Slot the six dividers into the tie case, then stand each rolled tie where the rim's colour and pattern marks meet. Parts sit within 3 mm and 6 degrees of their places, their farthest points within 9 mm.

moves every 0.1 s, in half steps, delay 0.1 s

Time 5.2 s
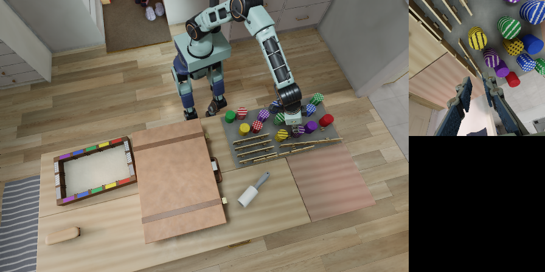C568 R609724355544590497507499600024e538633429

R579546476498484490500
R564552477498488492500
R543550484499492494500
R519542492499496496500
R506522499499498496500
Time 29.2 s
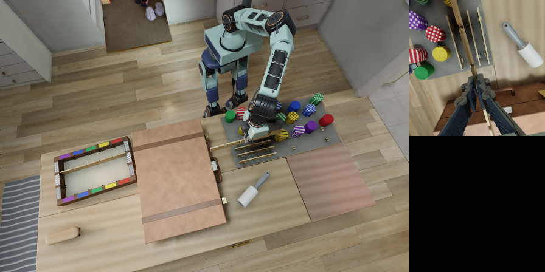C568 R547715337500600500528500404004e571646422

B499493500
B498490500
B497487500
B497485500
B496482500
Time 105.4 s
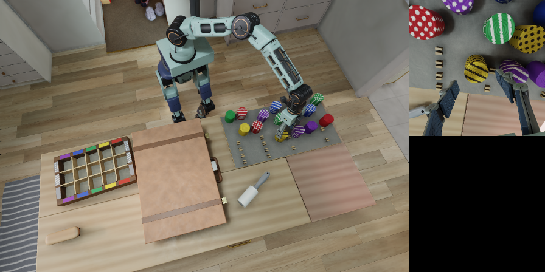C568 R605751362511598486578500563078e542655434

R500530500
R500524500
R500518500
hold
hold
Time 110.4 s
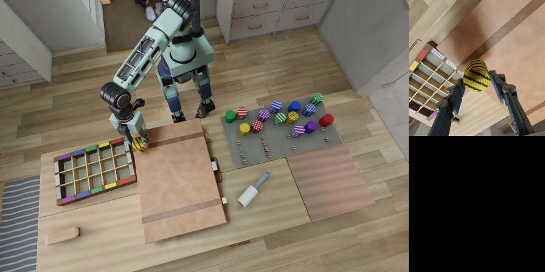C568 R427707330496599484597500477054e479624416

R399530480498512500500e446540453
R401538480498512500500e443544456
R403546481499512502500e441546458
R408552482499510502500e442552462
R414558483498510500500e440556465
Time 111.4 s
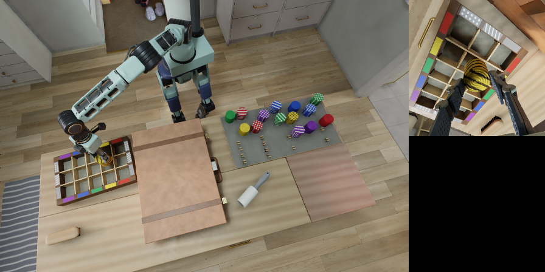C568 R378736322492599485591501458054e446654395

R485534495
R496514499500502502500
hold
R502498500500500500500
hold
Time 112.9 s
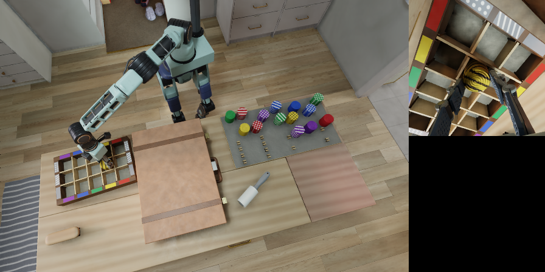C568 R375757321492598485590500456054e441665391

R500512500
hold
hold
R500502498500500500500
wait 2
R500502500
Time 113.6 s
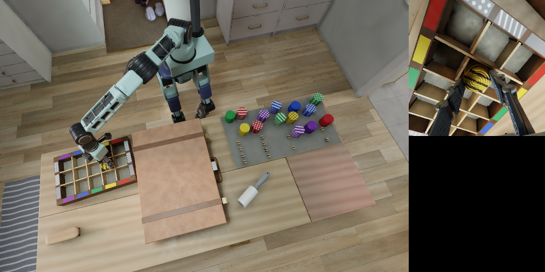C568 R374758321492598484590500456054e441666391

R500500500
hold
hold
hold
hold
R500500500500500500513
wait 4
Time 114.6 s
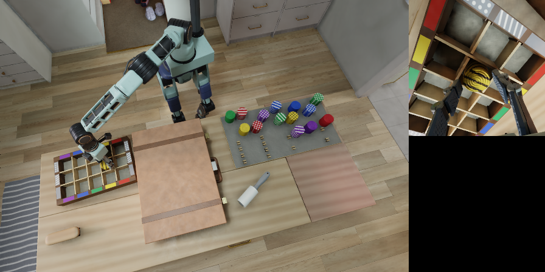C568 R374758321492598484590500456067e441666391

hold
R500492500
R502474501
R513452505500498500511
R531432509500496500500
R548420512500492500500
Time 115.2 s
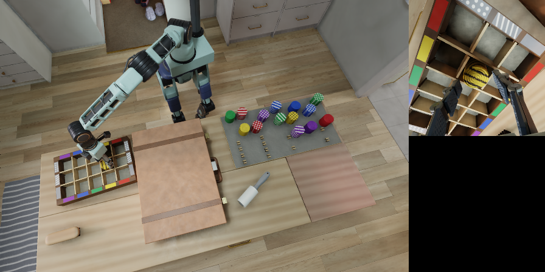C568 R376753322492598484590500457067e443662392

R563418516500490500500
R572422520500490500500
R579426521498490500500
R583432520500490500500e566436538
R587440521500488500500e562444539
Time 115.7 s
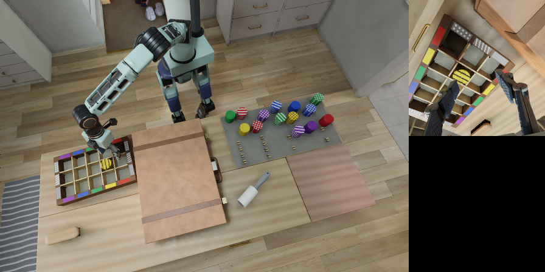C568 R393731326493598481594500465078e458641400

R591452522500488500500e560446546
R598462525500488500500e557450550
R602474524500486500500e553454551
R606486525500486500500e549460552
R604494523500486500500e545466551
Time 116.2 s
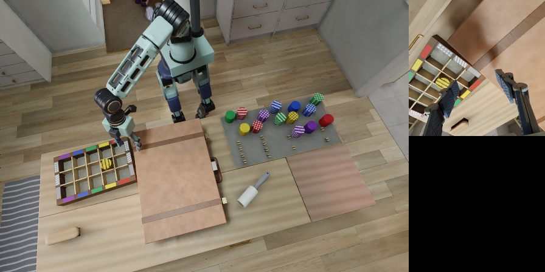C568 R420719332494598479597501476078e475626413

R606498523498484499500e539470553
R608500524498484499500e533470554
R606500525500484500500e528474551
R606498525498482499500e524476550
R604500525498482499500e520480549
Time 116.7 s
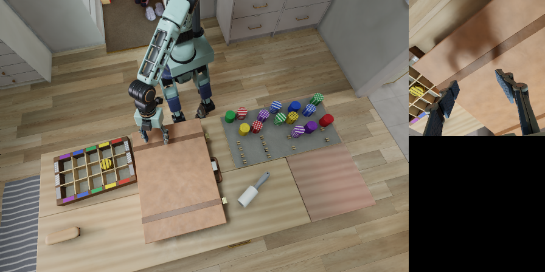C568 R449718338497597476600501491078e486617428

R606500525498480499500
R608500524498480499500
R606500525498480499500
R604500525498480499500
R605500527498478499500
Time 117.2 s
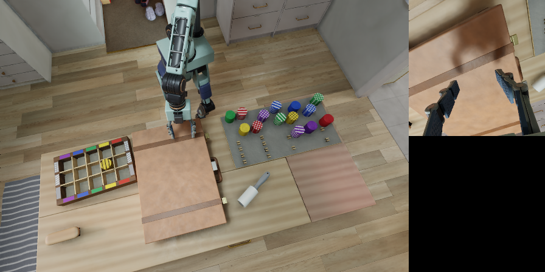C568 R479718344502596473600500509078e490612441

R607500527498478499500
R607502527498478499500
R605504527498478499500
R603506529498478499500e519500518
R606506531497478497500e523502517
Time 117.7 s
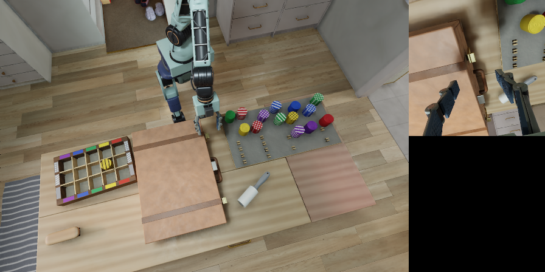C568 R508718351508595471596500529078e492610448

R604510531497478497500
R602512534495478497500
R601514536495478497500
R601518538497480497500
R599520539499480496500
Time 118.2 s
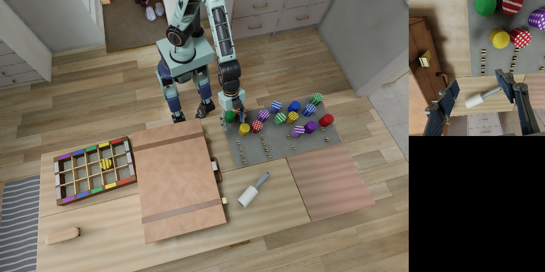C568 R537721360516594470587500549078e499611452

R599522539498480499500
R600522541497480497500
R598524541497480497500
R595522539497482497500
R598522541497484497500
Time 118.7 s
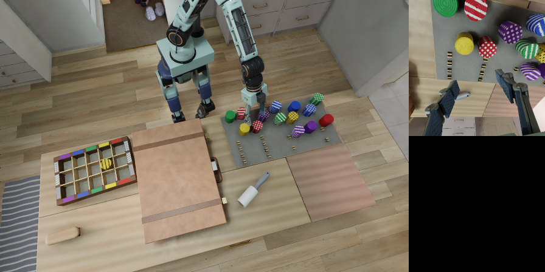C568 R564727371523593472577500564078e508615452

R600522541499484496500e549526507
R599522539500484498500e551528507
R597522539498484499500e546530504
R599522539497486497500e546532504
R599520539499486496500e546536506
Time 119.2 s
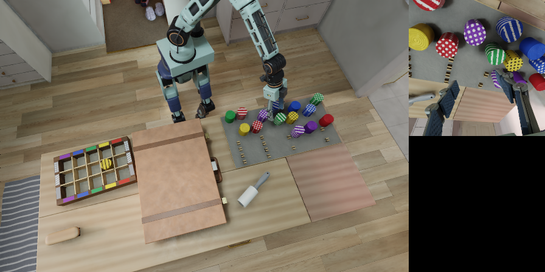C568 R592734381528592475566500575078e521622454

R599520539499488496500
R599522539499488496500
R599522537499488496500
R599522537499488496500
R597524537498490499500
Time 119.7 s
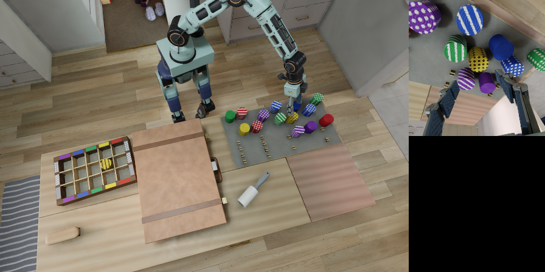C568 R620740392533592478557500582078e535635455

R597526537500490498500
R595528538499490496500
R576530528499492496500
R552530519499494496500
R527522508
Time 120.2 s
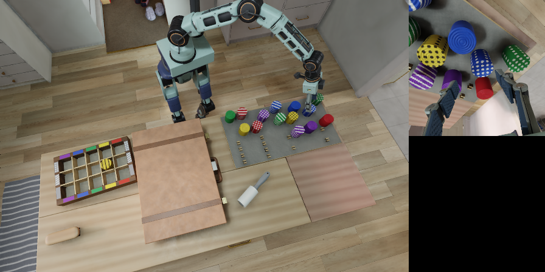C568 R645747401536591480549500587078e548653455

R509510502
hold
hold
hold
R501510498
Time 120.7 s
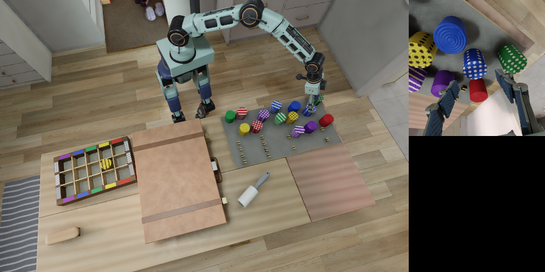C568 R649750402537591480548499588078e550656455

R503520497499498502500
R504528499
R502528500500500500500
R500524500
R500518500
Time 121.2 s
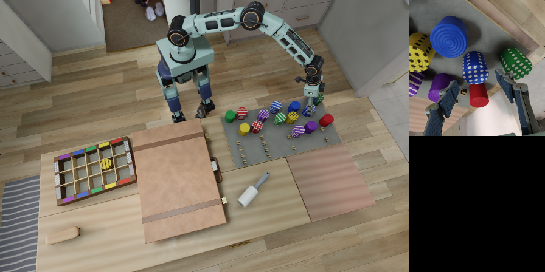C568 R649756402537591480547500588078e551660454

hold
hold
R500500500
hold
hold
hold
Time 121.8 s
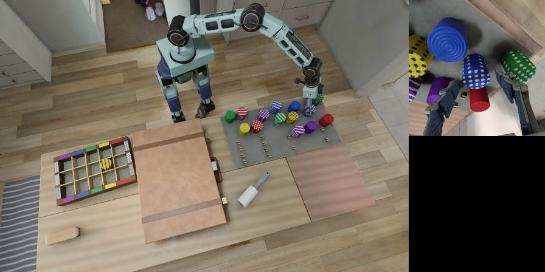C568 R649758402537591480547500588078e552661454

R498500500500500500471
hold
hold
hold
hold
hold
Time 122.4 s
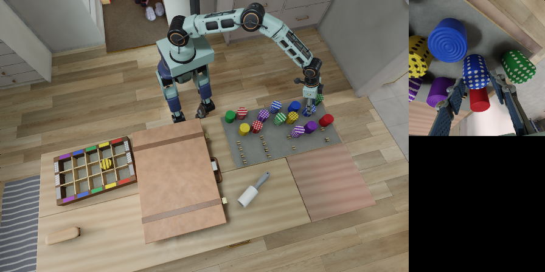C568 R649758402537591480547500588053e551661454

R500488500500500500495
R502468500
R500444500
R500428500e488470511
R487426497500502500500
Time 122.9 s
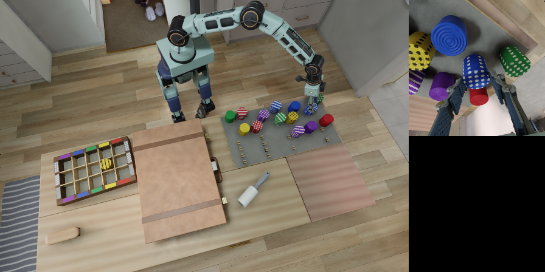C568 R649751402537591480547500588053e550658454

R465440490500504500500
R437452478500506500500
R413458469500508500500
R398464466500510502500
R391466464500510502500
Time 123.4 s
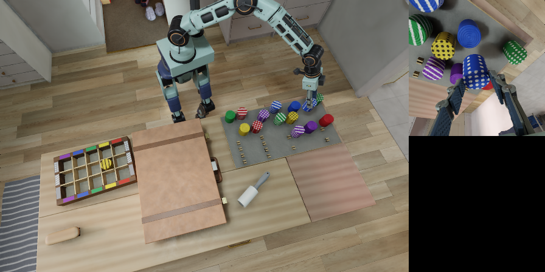C568 R637736398537590478551500586053e541641457

R391468464500510502500
R391468464500510502500
R393468463500512502500e442452505
R394468461500512502500
R395466463500512502500
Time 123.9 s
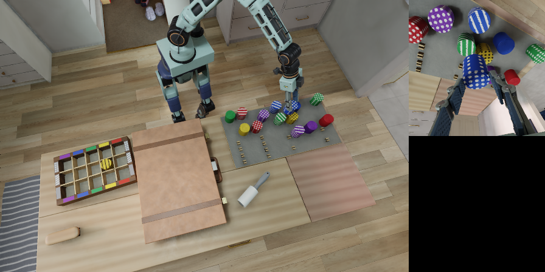C568 R606726388535590475559500580053e523623457

R394462459500514502500
R398460458500516502500
R400460459500514502500
R398458458500516502500
R398458458500516502500
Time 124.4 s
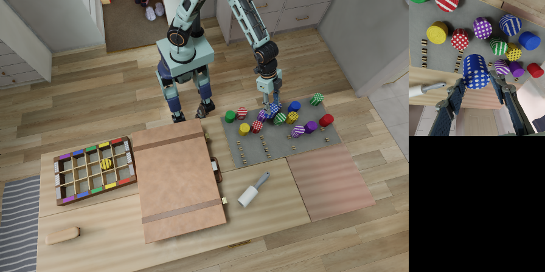C568 R577716378531590471569500572053e505612458

R398458458500516502500
R398458458500518502500
R398460458500520502500
R396464460500518502500
R394466459500520500500
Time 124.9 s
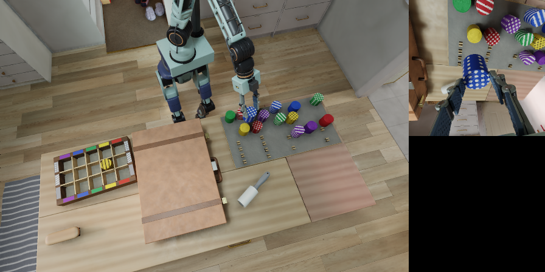C568 R548704367525591467580500560053e489607460

R395472463500520500500
R391478464499520502500
R388482467499522502500
R388486467500522500500
R388490468500520500500
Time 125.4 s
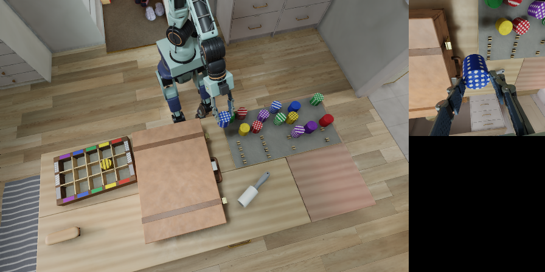C568 R518697357518591462590500543053e477605462

R386494471500522502500
R385498471500522502500
R387502473500522502500
R385504473500522500500
R385506475498522500500e516502482
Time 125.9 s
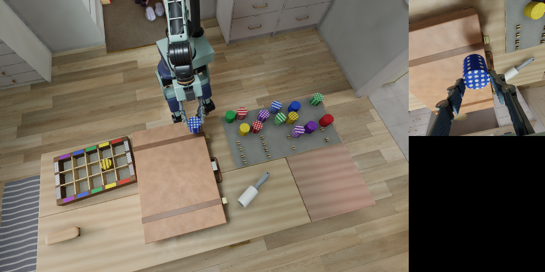C568 R486696350510591460597500524053e473605461

R384510478499522502500
R386514479499520502500
R382518480500520502500
R381518480500520500500
R385522483500520500500
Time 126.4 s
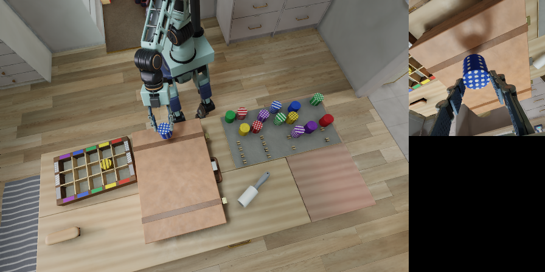C568 R454699344502591458600500505053e478606452

R386526485499520502500
R388528485499518502500
R388528485499518502500
R388532487500518502500e479532429
R388536487500516500500e473536426
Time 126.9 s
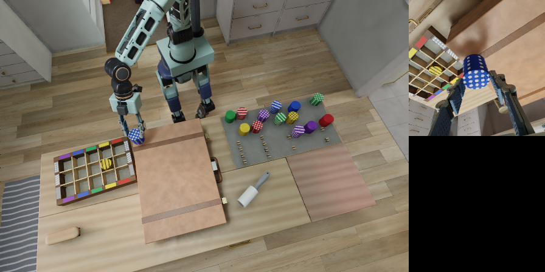C568 R422706340495591459599500487053e477612435

R390536485498514500500e461538431
R387538483499514502500
R389536483499514502500
R389538483498514500500
R391538482498512500500
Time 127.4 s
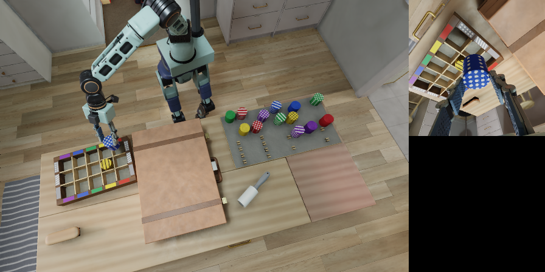C568 R391717337489591460596500474053e464624415

R391540480499512502500
R392540478499512502500e432568454
R392542478499512502500e429574461
R394542477499510502500e421578471
R398542478499510502500e419580480
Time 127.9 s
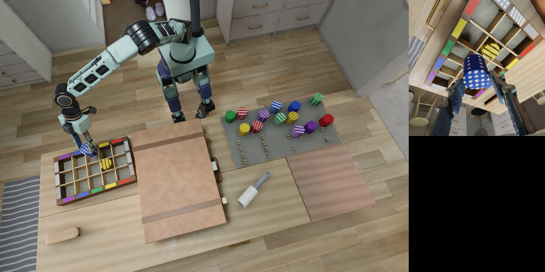C568 R361728332485591462593500463053e444642403

R405544479499508502500e419584488
R424544481498508500500
R452538487
R478526493497502503500
R495510495499502502500
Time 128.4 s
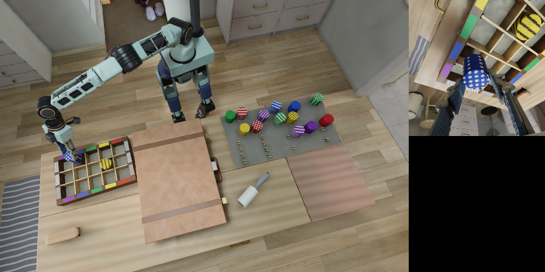C568 R338740328483591463590499456053e424664400

hold
hold
R500500500
R500504500
R500510502
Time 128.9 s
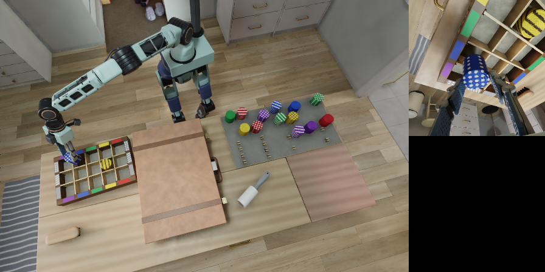C568 R337742327481591462590500456053e423665400

R500522502
R500534500
R500544500
R500548502
R498544500
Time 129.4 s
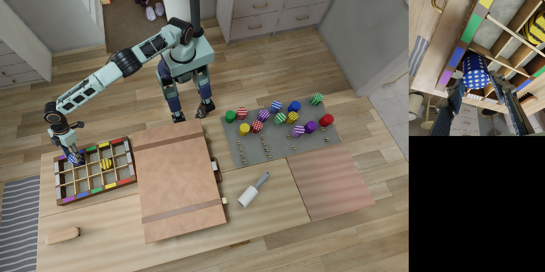C568 R337751327481591463590500456053e423667400

R500536500
R500528500
R500518500
R500510500
R500506500
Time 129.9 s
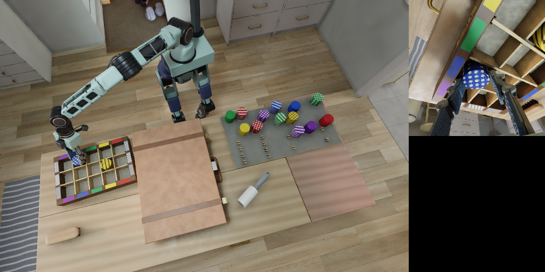C568 R337758327481591462590500456053e422671399

hold
hold
R500500500
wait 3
R500502500500500500514
hold
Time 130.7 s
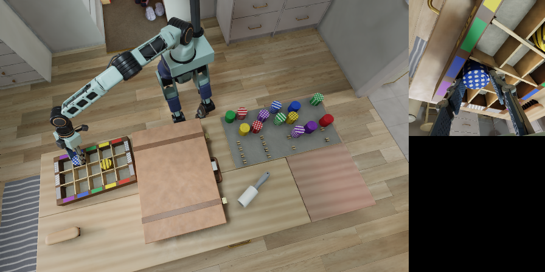C568 R337758327481591462590500456053e422671399

hold
hold
R500492500
R500476500
R511458502500498500503
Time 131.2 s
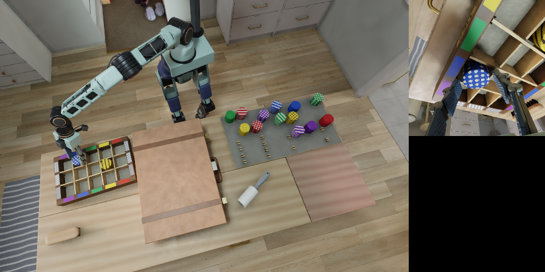C568 R337757327481591462590500456067e422671399

R535446508502496500500
R560442513502492500500
R582442516504490499500
R593446520503488497500
R599450520503488497500e575426513
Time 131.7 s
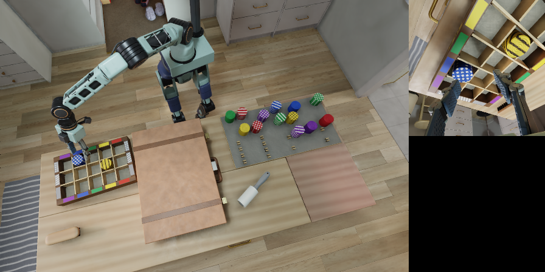C568 R352743330484591462592500461070e433655400

R599454520506488499500
R601456520506486499500
R599458520505486497500
R598460523507486496500
R602462522508484498500
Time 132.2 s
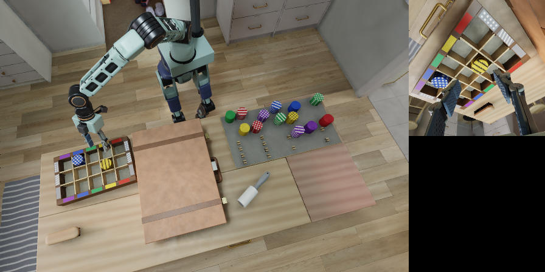C568 R379730336490593464596500473070e452635406

R603466519508482498500
R603468519508482498500e556460538
R603472521508482498500e555464541
R605478521508480498500e547466544
R606484523508480498500e541470546
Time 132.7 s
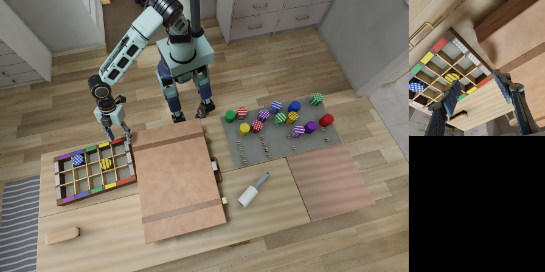C568 R407722341496595468599501489070e468622418

R605488521508478498500e539474544
R607492520508476498500e534476541
R610494522508476500500
R608496522508478500500
R608498522508476500500
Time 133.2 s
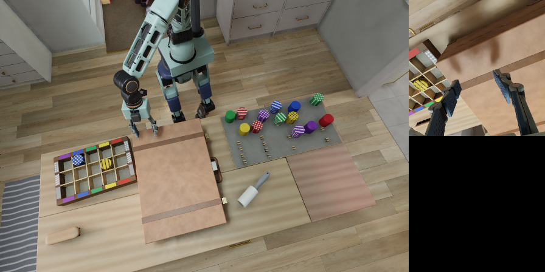C568 R437719347502597474599501511070e479615430

R605500521508476500500
R608500522508476500500
R606502523508476500500
R608502522508476500500e525498521
R606502523509476502500
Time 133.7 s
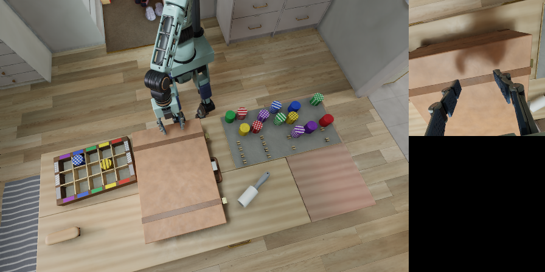C568 R467719352506598482594501533070e484611440

R606504523507476503500
R606506523507478503500
R604508523507478503500
R606510525507478503500
R604512525504480501500
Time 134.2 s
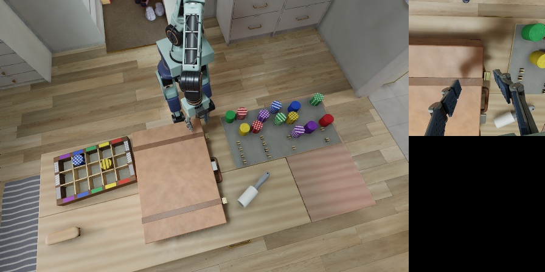C568 R496720358506599489585501553070e491611444

R606518523504482501500
R602522524505482503500e547518497
R602528524505482503500e552520496
R602530524504484501500e550522495
R602534522502486501500
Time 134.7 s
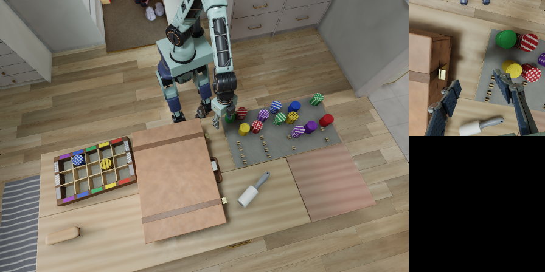C568 R525726364504600495575500567070e503615444

R597536521502486501500
R600540522502486501500
R597540521502488501500
R597542521502488501500
R595546521502488501500
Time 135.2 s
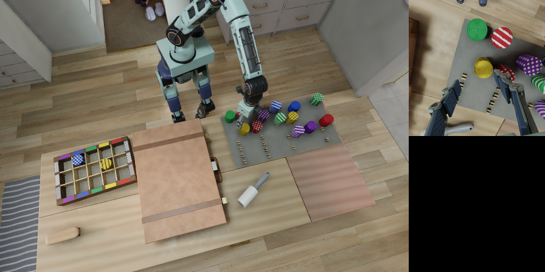C568 R553737370502600498566500576070e517624441

R588548519502490501500e554548496
R573548516500492500500
R552544513500492500500
R526532506
R508516500
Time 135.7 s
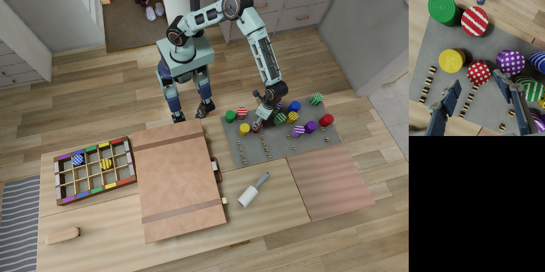C568 R572750374499600500559500581070e531636439

hold
hold
hold
R499510504
R497522507
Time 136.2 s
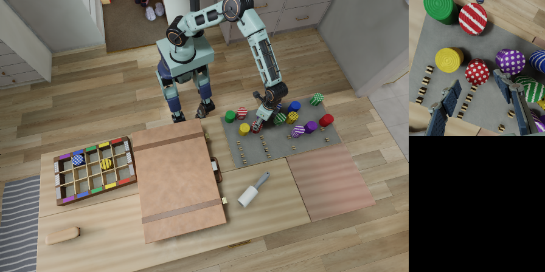C568 R573751374500600500559500581070e531638439

R499528504
R500528500
R500524500
R498518500
R498510500
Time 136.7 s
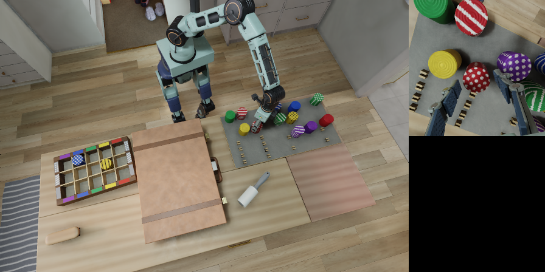C568 R573758375500600500559500581070e533640438

hold
hold
hold
R500498498500500500479
hold
R500500500
